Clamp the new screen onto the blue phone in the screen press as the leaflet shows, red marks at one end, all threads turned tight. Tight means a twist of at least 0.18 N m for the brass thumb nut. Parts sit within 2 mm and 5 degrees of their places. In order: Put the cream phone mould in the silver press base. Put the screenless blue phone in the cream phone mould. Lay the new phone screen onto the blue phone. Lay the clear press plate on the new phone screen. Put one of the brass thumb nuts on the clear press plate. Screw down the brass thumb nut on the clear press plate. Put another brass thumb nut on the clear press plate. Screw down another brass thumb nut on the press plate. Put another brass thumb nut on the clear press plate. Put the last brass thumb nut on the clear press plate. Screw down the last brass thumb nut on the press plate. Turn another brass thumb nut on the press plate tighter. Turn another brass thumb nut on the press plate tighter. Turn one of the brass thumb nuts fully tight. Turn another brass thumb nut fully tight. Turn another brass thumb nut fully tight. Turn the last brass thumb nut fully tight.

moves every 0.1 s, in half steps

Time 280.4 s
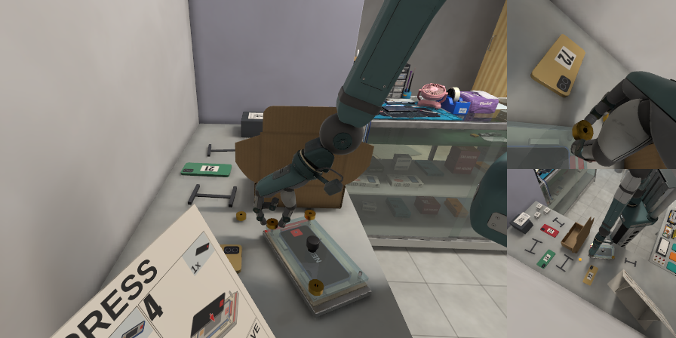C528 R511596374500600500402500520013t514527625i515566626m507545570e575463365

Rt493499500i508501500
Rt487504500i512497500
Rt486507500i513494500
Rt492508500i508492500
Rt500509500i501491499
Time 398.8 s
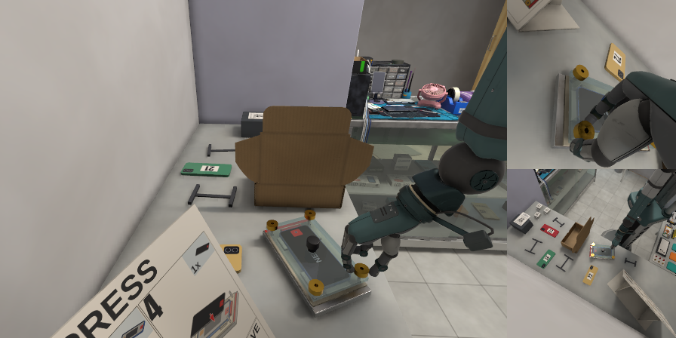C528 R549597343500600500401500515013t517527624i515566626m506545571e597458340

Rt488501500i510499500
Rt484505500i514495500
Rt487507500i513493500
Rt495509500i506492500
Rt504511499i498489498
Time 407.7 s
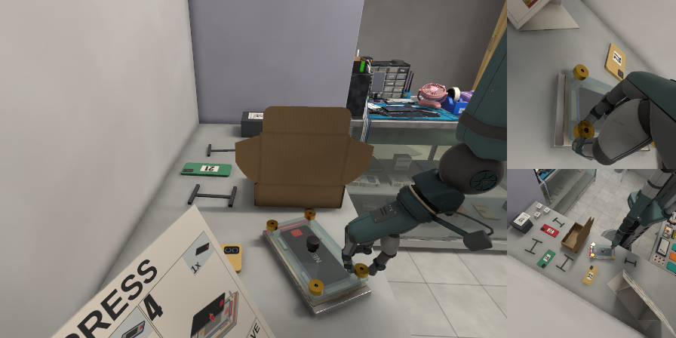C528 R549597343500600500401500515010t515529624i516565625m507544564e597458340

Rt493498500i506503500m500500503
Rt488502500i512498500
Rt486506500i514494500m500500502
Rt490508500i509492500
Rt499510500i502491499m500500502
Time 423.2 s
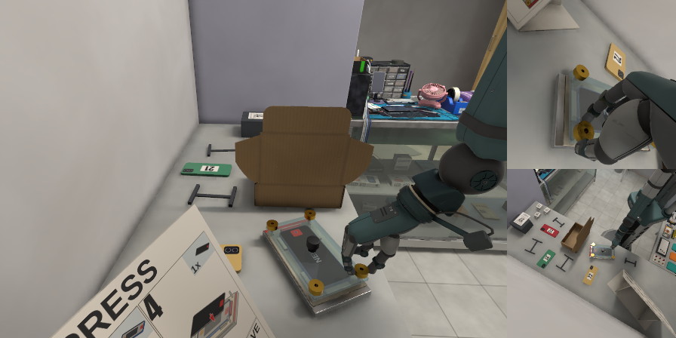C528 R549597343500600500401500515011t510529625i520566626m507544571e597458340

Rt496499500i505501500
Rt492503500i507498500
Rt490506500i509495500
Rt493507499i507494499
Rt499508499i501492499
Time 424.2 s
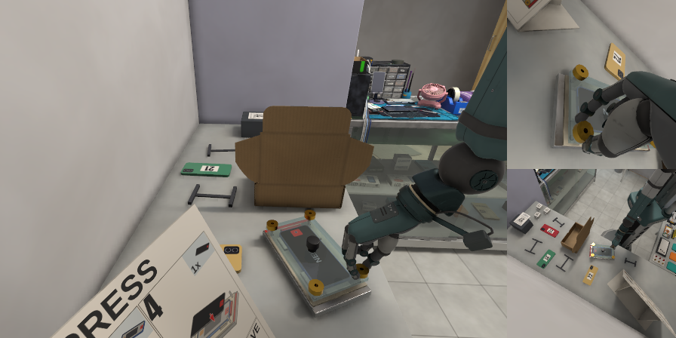C528 R549597343500600500401500515001t503536624i528559625m507544571e597458340

hold
Rt510509499i496490497
hold
Ri495490496
hold
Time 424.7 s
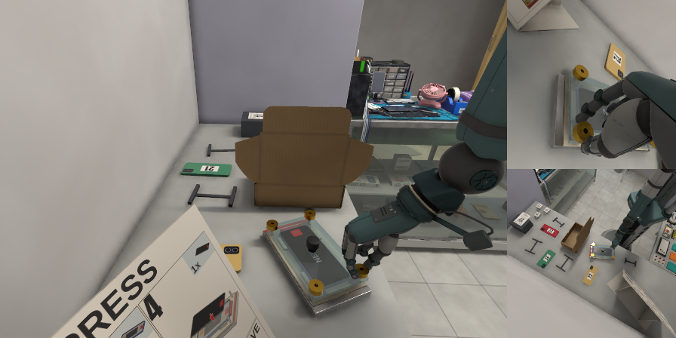C528 R549597343500600500401500515002t504535624i527559626m507544571e597458340

Rt510510498i496490496
Rt508512497i497488495
Rt503506499i500494498
Rt497499499i503501499
Rt496497500i503504500
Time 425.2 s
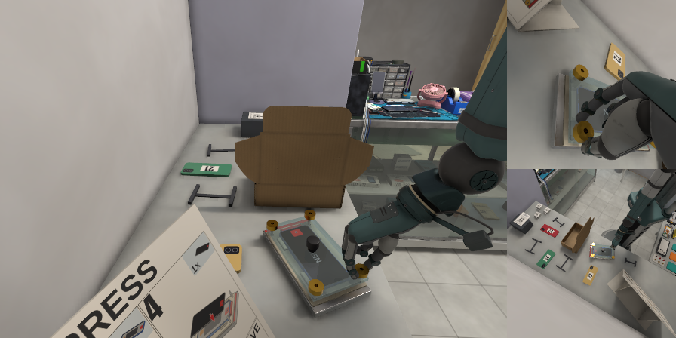C528 R549597343500600500401500515004t503534624i528561625m507544571e597458340

Rt500495500i500505500
Rt506494500i494506500
Rt511494500i489506500
Rt512496500i489504500
Rt499500500i500499500
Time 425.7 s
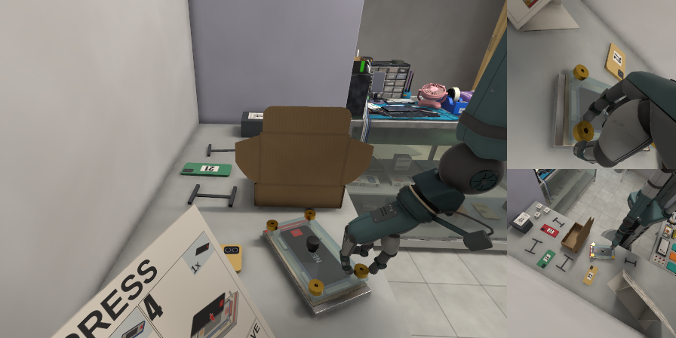C528 R549597343500600500401500515014t513527624i518569625m507544571e597458340

Rt503498500i497500500m500500503
Rt503498500i497500500m500500504
Rt505506500i495499500
Rt503506500i498497500
Rt501505500i499496500
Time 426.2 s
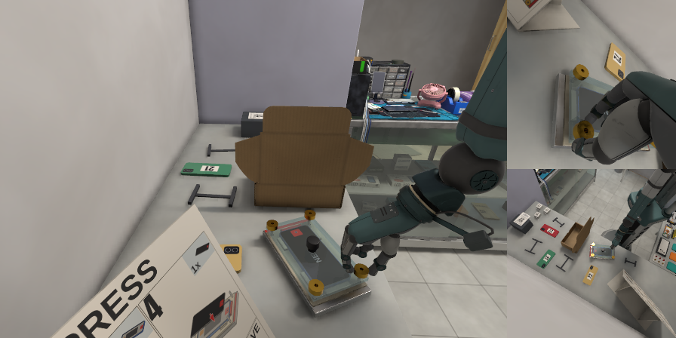C528 R549597343500600500401500515011t515529625i515567625m507544574e597458340

Rt501499500i500495500
Rt500503499i500498499
Rt501509498i501494498m500500498
Rt501514496i501490497m500500497
Rt501515496i501489497
Ri502489497m500500497
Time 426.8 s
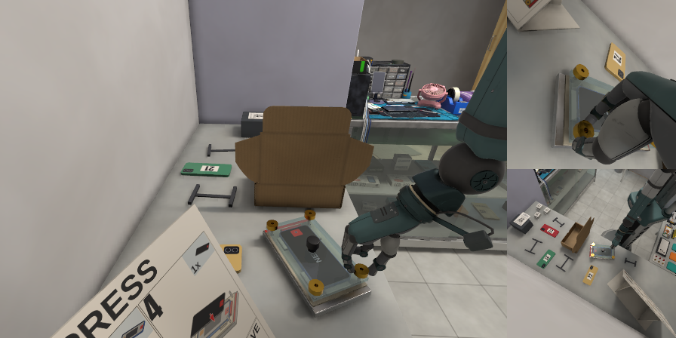C528 R549597343500600500401500515009t515530624i515565625m507544572e597458340

Rm500500497
Ri502489497m500500497
Rm500500497
hold
Rm500500497
hold
Rm500500497
hold
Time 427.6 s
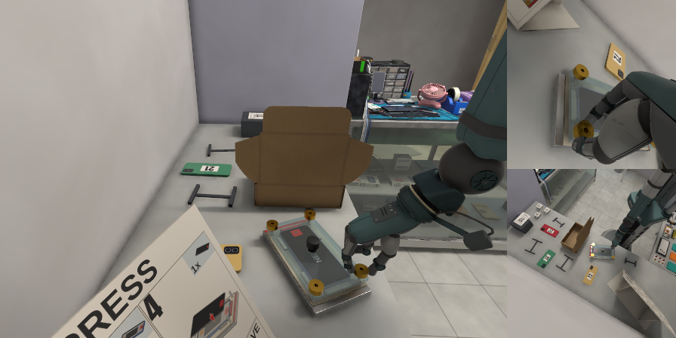C528 R549597343500600500401500515009t515530624i516565625m507544565e597458340

Rm500501497
hold
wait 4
Rt501508498i501492498m500500501
Rt500497500i500504500m500500502
Rt498495500i501505500m500500503
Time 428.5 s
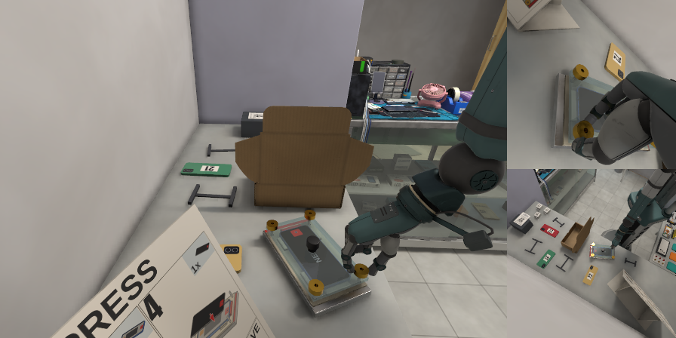C528 R549597343500600500401500515011t515529624i516565625m507545563e597458340

Rt494497500i506503500
Rt488502500i511499500m500500502
Rt486506500i514494500m500499502
Rt489508500i510493500
Rt498510500i503491499m500500502
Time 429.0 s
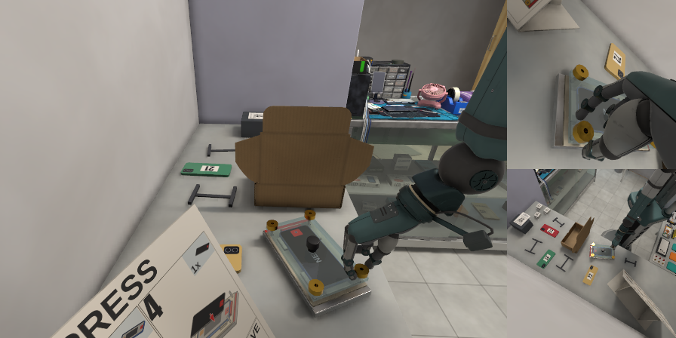C528 R549597343500600500401500515006t499532625i531563625m507544567e597458340

Rt507513499i496488498
Rt512514498i493486496
Rt513508499i494490497m500500501
hold
Rt512508498i494491496
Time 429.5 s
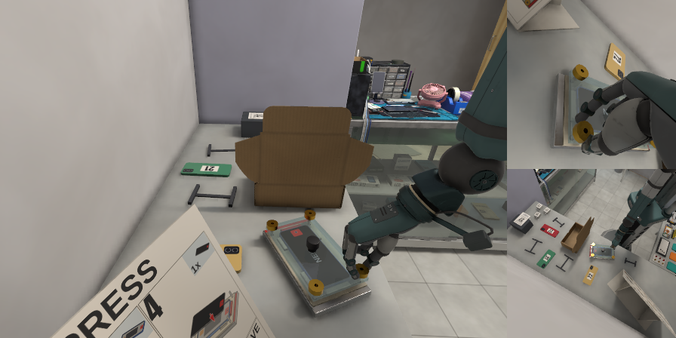C528 R549597343500600500401500515002t503535625i528559625m507545569e597458340

Rt512509497i493491495
Rt513510496i493490495
Rt513512496i493489495
Rt513513496i494488496
Rt512515496
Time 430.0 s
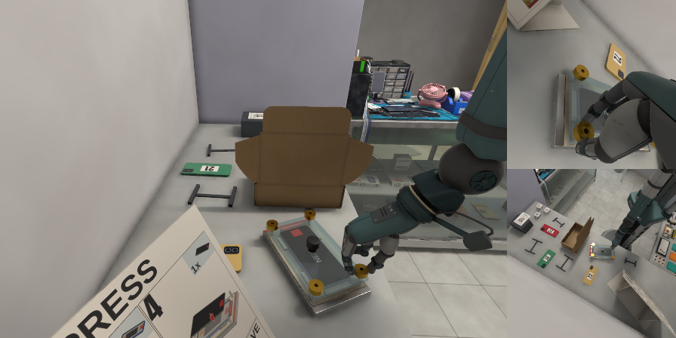C528 R549597343500600500401500515009t511530625i518564625m507545569e597458339

hold
Rt505500499i499501500
Rt504497499i499504500m500500501
Rt503496499i499505500
Rt497498500i503503500
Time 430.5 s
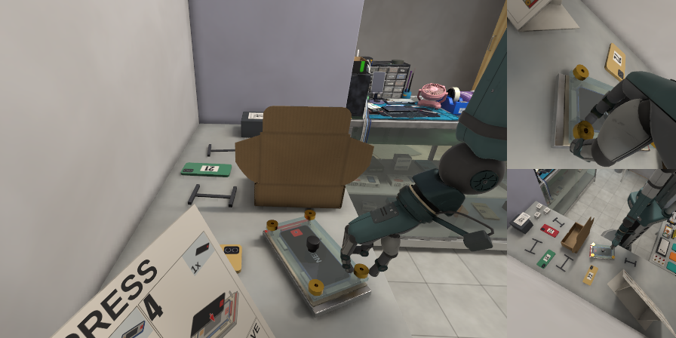C528 R549597343500600500401500515014t517527624i515568625m507545569e597458340

Rt489501500i509500500
Rt484505500i514495500
Rt485508500i513493500
Rt494509500i507492499
Rt504512499i499489498
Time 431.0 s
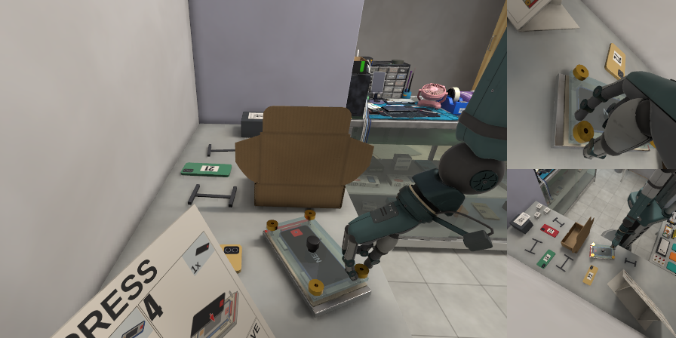C528 R549597343500600500401500515004t499534625i531561625m507545570e597458340

Rt511514498i493486496
Rt513509499
hold
Ri494490496
Rt513510498i494490496
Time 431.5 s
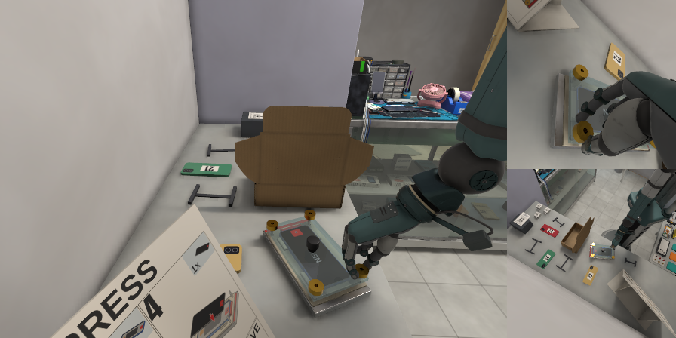C528 R549597343500600500401500515003t503535625i527560625m507545570e597458340

Rt513510497i493490496
Rt514511496i493489495
Rt514512495i493488495
Rt513514495i495487495
hold
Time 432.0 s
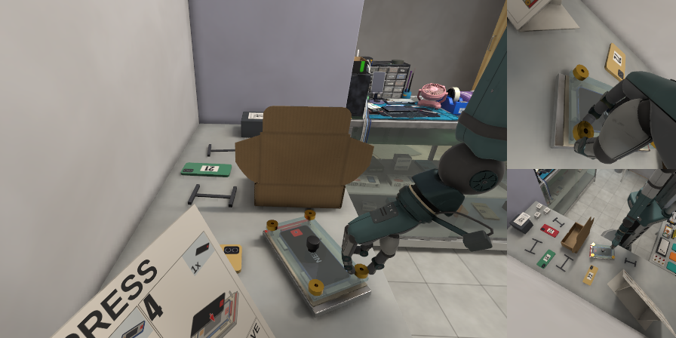C528 R549597343500600500401500515009t513530625i517564625m507545570e597458340

Rt505500500i498501500
Rt503498500i499503500
Rt502496500i498505500
Rt499497500i500503500
Rt493499500i507501500
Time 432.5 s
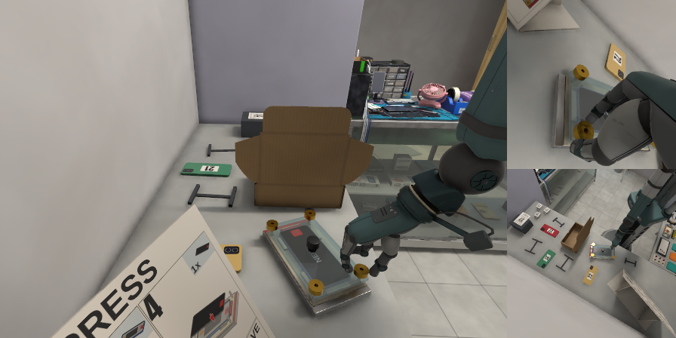C528 R549597343500600500401500515015t515526625i515569625m507545570e597458340

Rt486503500i513497500
Rt485507500i515493500
Rt490508499i510492499
Rt499510499i501491498
Rt508513499i495488497
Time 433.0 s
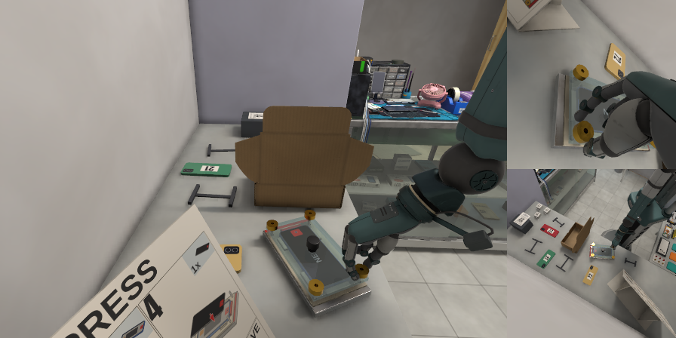C528 R549597343500600500401500515003t500534624i531560625m507545570e597458340

Rt511514498i492487496
Rt512508499i494491497
hold
Rt513508498i495491496
Rt512510497i494491496
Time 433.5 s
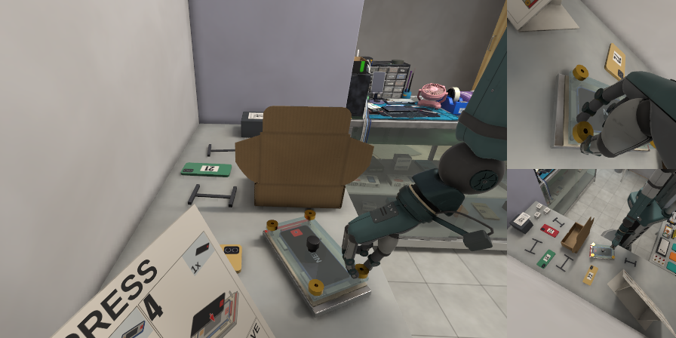C528 R549597343500600500401500515003t504535625i526560625m507545570e597458340

Rt513511497i494490496
Rt513512496i494489496
Ri495488496
Rt512514495i496488496
hold
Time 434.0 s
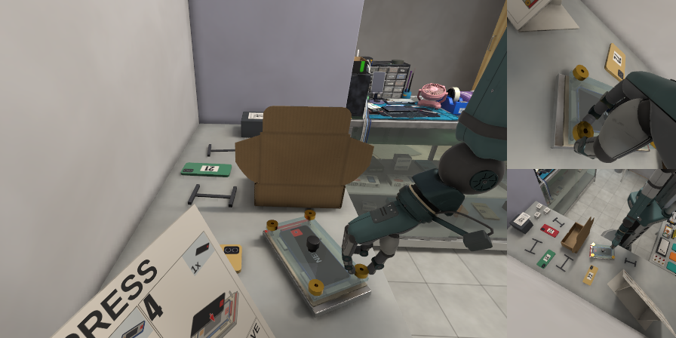C528 R549597343500600500401500515009t513530625i517563625m507545570e597458340

Rt505499499i498502500
Rt503496500i498505500
Ri499506500
Rt496498500i504503500
Rt488501500i510499500
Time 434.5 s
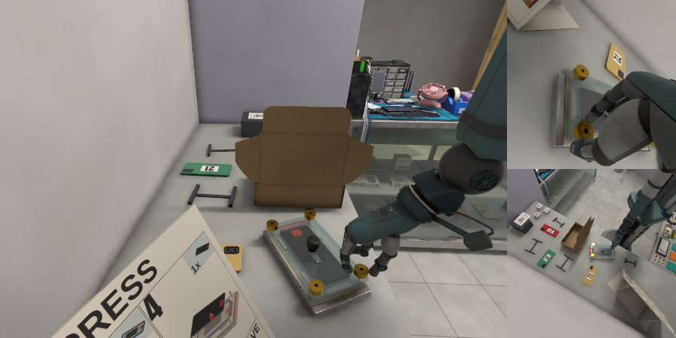C528 R549597343500600500401500515015t514527625i517569625m507545570e597458340

Rt484505500i515494500
Rt486507500i513493500
Rt495509499i505492499
Rt505512499i497489498
Rt511515498i492486496
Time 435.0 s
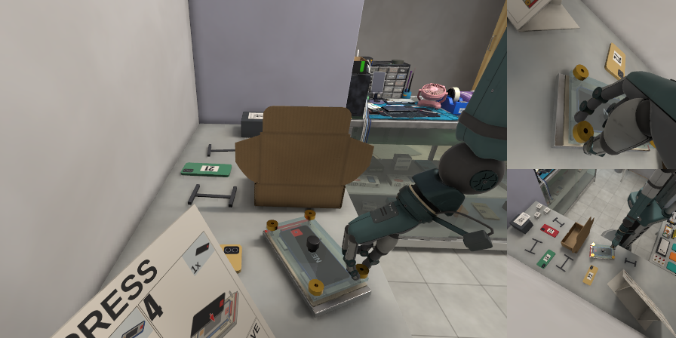C528 R549597343500600500401500515001t501536624i530559625m507545570e597458340

Rt513509499i494490497
hold
Ri495491496
Rt513509498i494491496
Rt513509497i493491496
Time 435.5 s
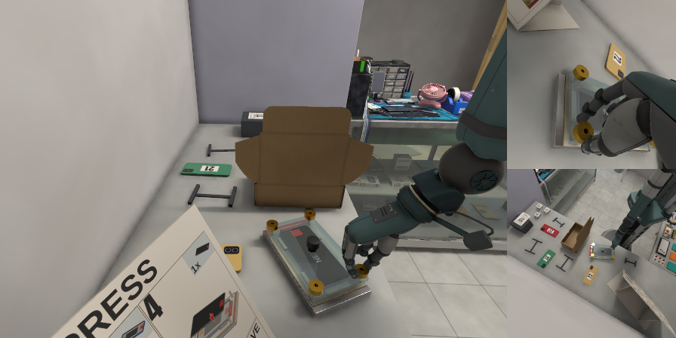C528 R549597343500600500401500515003t504535625i525560625m507545570e597458339

Rt514510496i493490495
Rt514512496i494489496
Rt513513496i495488496
Rt512514495
Rt508499500i497502500
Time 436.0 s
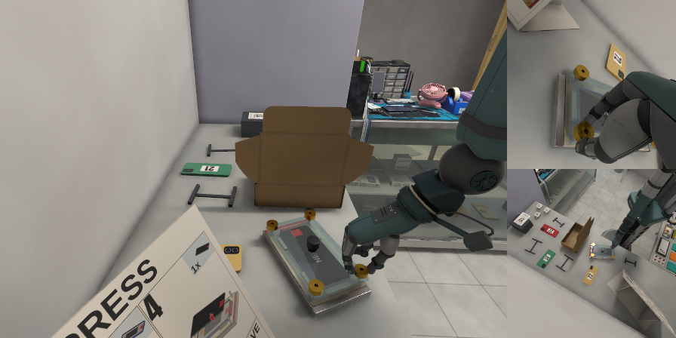C528 R549597343500600500401500515009t511531624i516564625m507545570e597458339

Rt506497500i498504500
Rt505496500i499506500
Rt499497500i502504500
Rt491499500i508501500
Rt485504500i513496500
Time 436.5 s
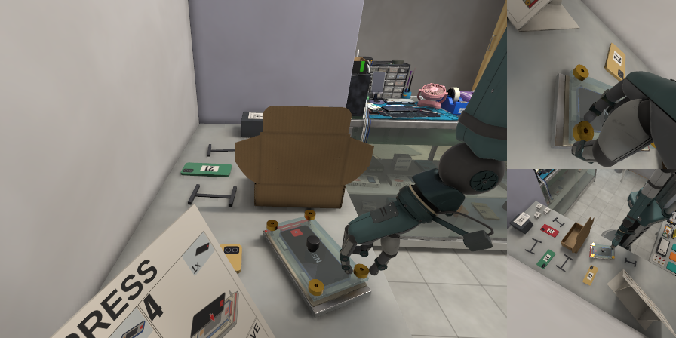C528 R549597343500600500401500515015t511526625i520569625m507545570e597458340

Rt485507500i514493500
Rt492509499i508492499
Rt502511499i500490498
Rt509514499i494487497
Rt511513498i493486496
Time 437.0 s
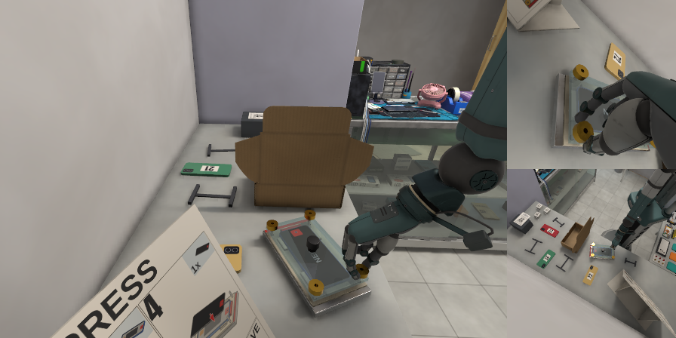C528 R549597343500600500401500515000t502537625i529558625m507545570e597458340

Rt511508499i494491497
Rt512508499
Rt513508498i494491496
Rt514509497i494491495
Ri494490496
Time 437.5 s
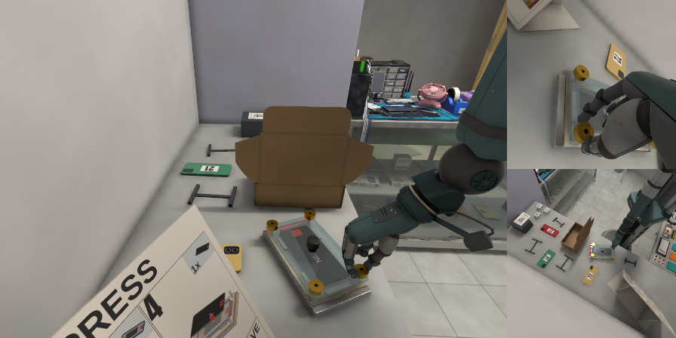C528 R549597343500600500401500515003t504534624i524561625m507545570e597458339

Rt515511496i494490495
Rt515512496i494489496
Rt515513496
hold
Rt509498500i497503500
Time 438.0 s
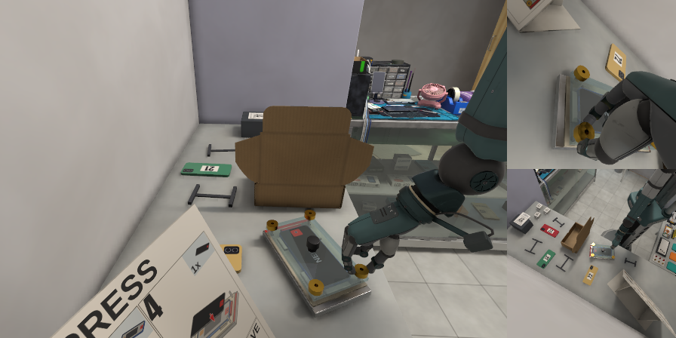C528 R549597343500600500401500515008t509531624i516563625m507545570e597458339

Rt508495500i498506500
Rt506496500i499505500
Rt497498500i506502500
Rt488502500i512498500
Rt485506500i515494500
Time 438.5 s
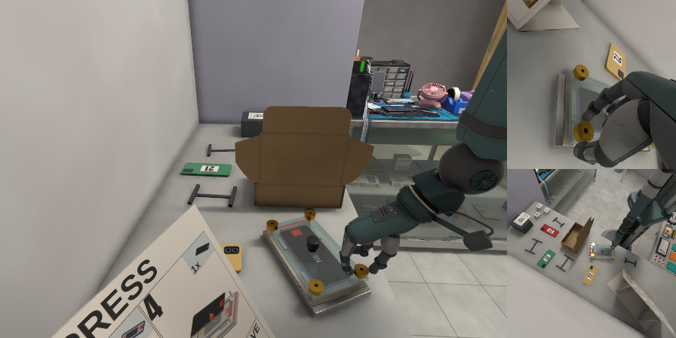C528 R549597343500600500401500515014t508527624i524568625m507545570e597458340

Rt488509500i511492500
Rt497510500i503491499
Rt506513499i495488497
Rt511514498i492486496
Rt513509499i494490497
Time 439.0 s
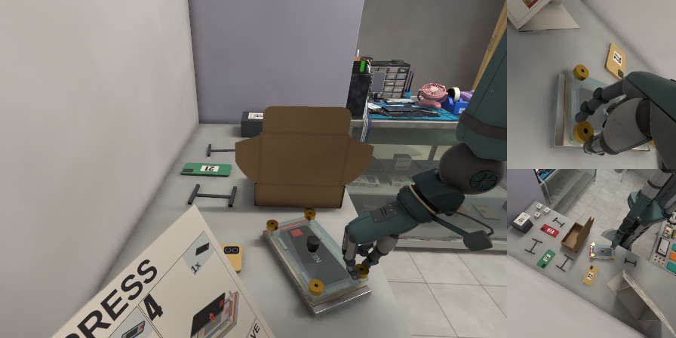C528 R549597343500600500401500515000t501537624i528559625m507545570e597458340

hold
Rt513508499i494490496
Rt513509498i493490496
Rt514510497i493490495
Rt515510496i494489495
Rt516511496i495489495
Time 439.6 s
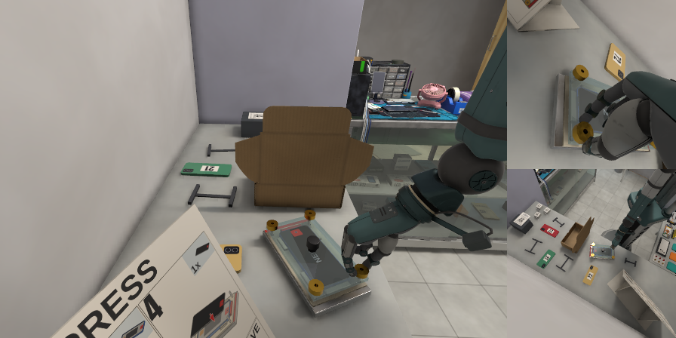C528 R549597343500600500401500515003t503535624i522561625m507545570e597458340

Ri496488496
Rt517512497
Rt513510498i499490497
Rt513503500i499497499
Rt513494501i498505500
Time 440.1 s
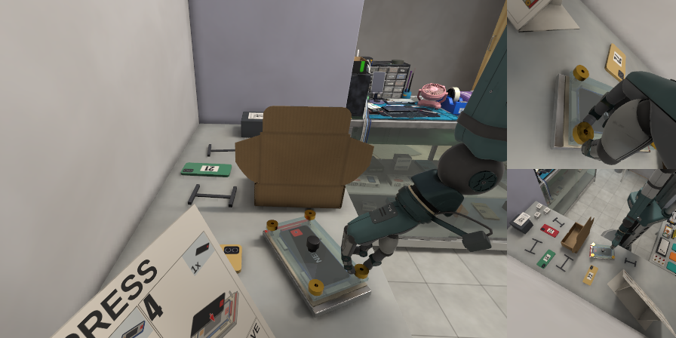C528 R549597343500600500401500515006t503533623i516563625m507545570e596458339

Rt514493501i498507500
Rt507496500
hold
Rt499499500i501501500
hold
Rt500499500i500499500m500500501
Rt500499500m499499504
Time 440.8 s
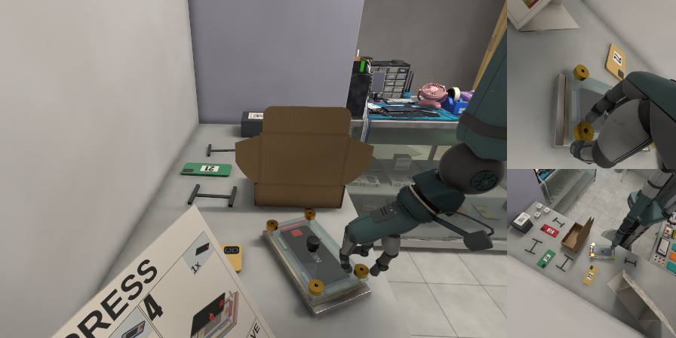C528 R549597343500600500401500515016t516526624i516570625m507545570e597458339

Rm499499504
R500496500t499496500i500503500m500500502
R499476502m500500502
R492454505
R470454519500504500500
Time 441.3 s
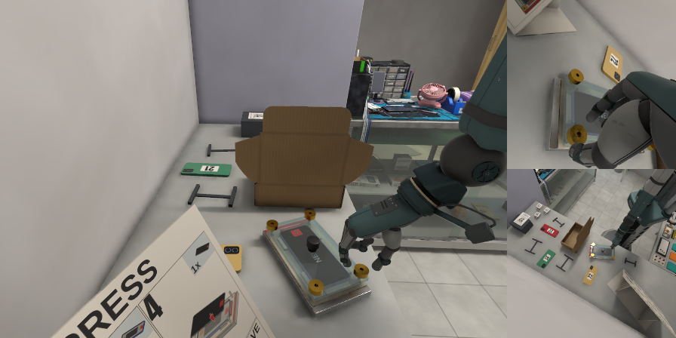C528 R549594343500600500401500515020t515522624i515572625m506544574e601455339

R446470535500508500500
R430486546500508500500
R428496549500508500500
R430498553500508500500
R432500557500510500500
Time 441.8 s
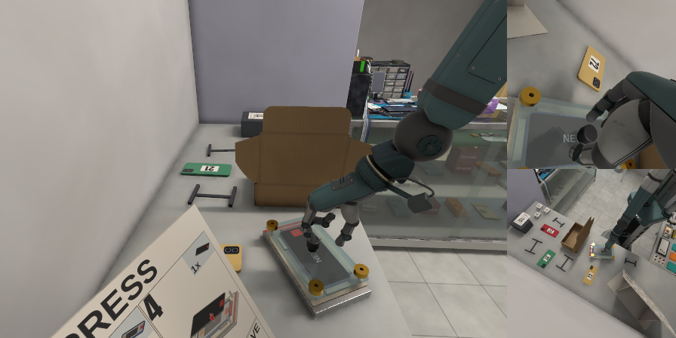C528 R532588354501600500403501522021t515522624i515572625m506544574e599457343

R431500559501510503500
R435500561501508503500
R439500561502508501500
R442506561500508500500
R454524549500506500500
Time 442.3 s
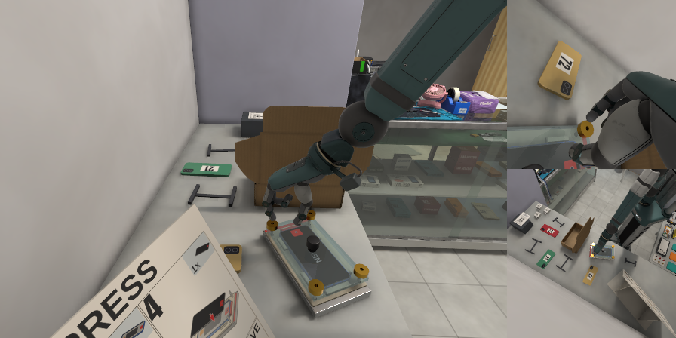C528 R515589370500600500405500530021t515522624i515572625m506544574e592464349

R469538535500504500500
R486540519
R496532507
R502518501501500503500
hold
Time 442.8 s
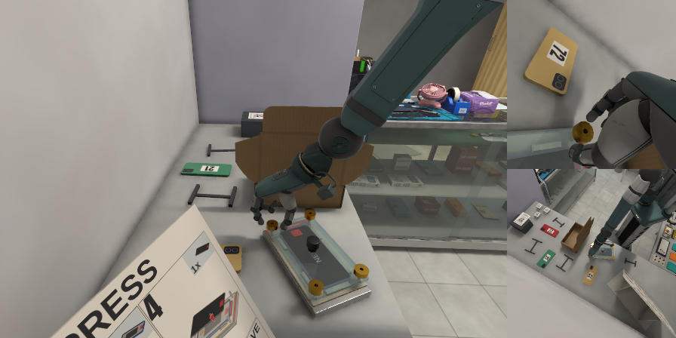C528 R511597374500600500405500532021t515522624i515572625m506544574e587471353

hold
Rt500505500i500496500
hold
hold
Rt500504500i500496500
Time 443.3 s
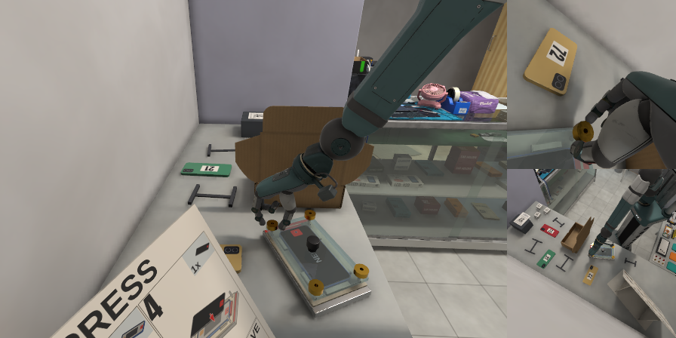C528 R511597374500600500405500532016t515525624i515569625m506544574e587471353

Ri500496500
Rt500503500i500496500
Rt500498500i500496500
Ri500496500
Rt500503499i500498499
Rt501510498i501493498m500500498
Rt501512498i501491497m500500497
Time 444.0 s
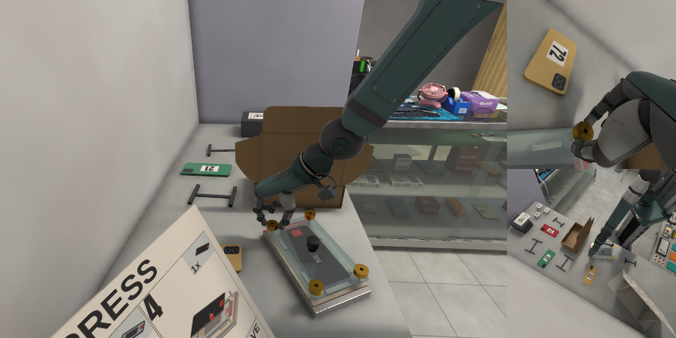C528 R511597374500600500405500532012t515527624i515564625m506544574e587471353

hold
Ri502490497m500500497
Rt501510497i502489497m500500497
Rt501511497m500500497
Rm500500497
R500500500i501488497m500500497
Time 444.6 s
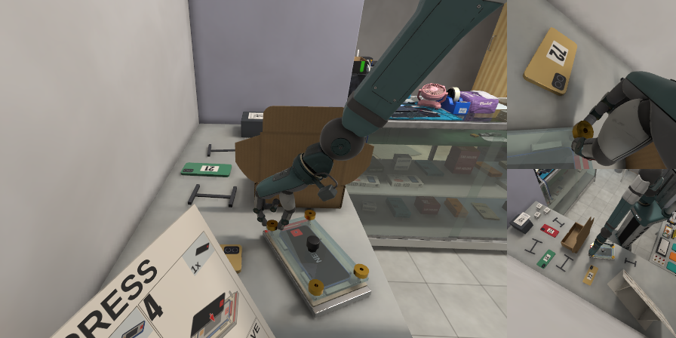C528 R511597374500600500405500532009t515529624i516564625m506544569e587471353

Rm500500497
Rt501512497m500500497
Ri502488496m500500497
hold
Rt500513497i502487496m500501498
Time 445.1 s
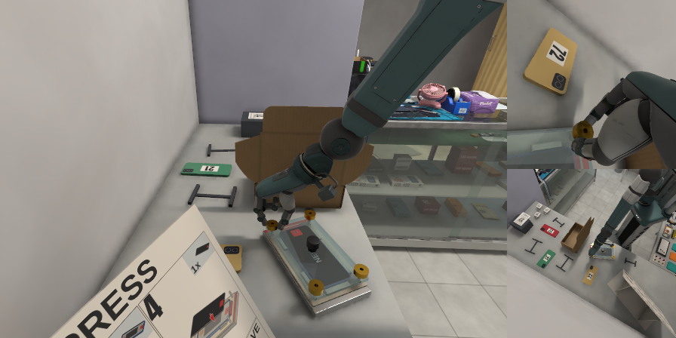C528 R511597374500600500405500532009t515529624i515563625m507544564e587471353

hold
Rt500514496
Rt501514496
Ri503486496
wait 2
Rt501508498i501492498m500500501
Rt500496500i499504500m500500502
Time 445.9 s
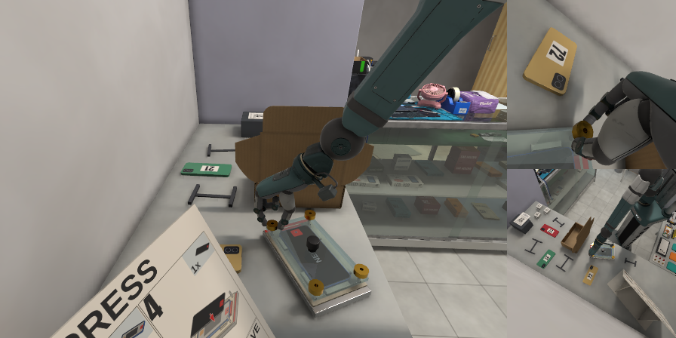C528 R511597374500600500405500532010t515529624i516564625m507545563e587471353

Rt498495500i500505500m500500503
Rt493497500i506503500m500500503
Rt488502500i512498500
Rt486506500i514494500m500500502
Rt490508500i509492500
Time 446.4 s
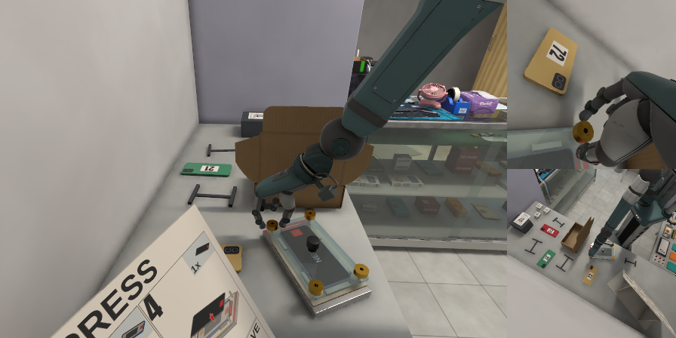C528 R511597374500600500405500532014t507527624i525566626m506545567e587471353

Rt499510500i501490499m500500502
Rt508514498i494486496
Rt513516497i492484494
Rt514510499i493488496
Rt513509498i493488495
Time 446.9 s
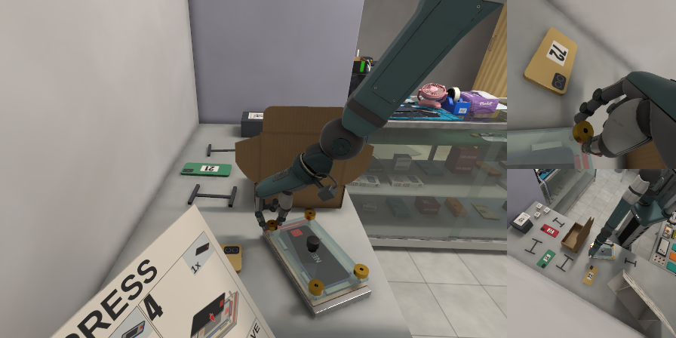C528 R511597374500600500405500532001t503535624i529558625m506545569e587471353

Rt513510498m500500501
Rt513511496i493487494
Rt514513496i493487494
Rt514514495
Rt513516495i495485494
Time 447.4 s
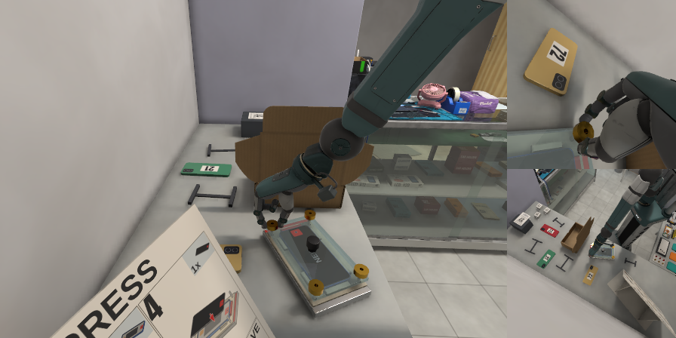C528 R511597374500600500405500532007t507531625i522561626m506545569e586472353

Rt512517494
Rt511518494
Rt505499500i498502500
Rt503496500i498505500
hold
